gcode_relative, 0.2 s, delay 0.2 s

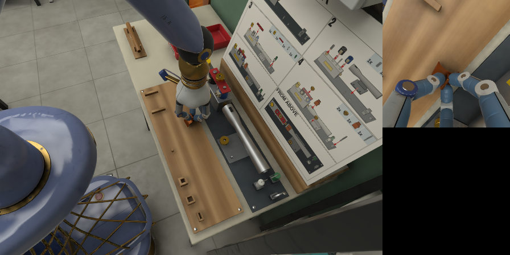R 494 -41 34, -1 0 -100, 99 -11 0, 7, tips 0 -11 148, 10 7 147, -10 7 147. Base. Camera 278 -332 593, 29 40 -87, 82 -57 2

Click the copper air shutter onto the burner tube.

G91 G1 X0.7 Y-0.2 Z10.6 A0.0 B0.0 C-0.2 S1.6
M100 (thumb) 0.0 1.6 -1.4
M100 (index) -2.1 -1.6 -1.6
M100 (middle) 1.6 -1.4 -1.6
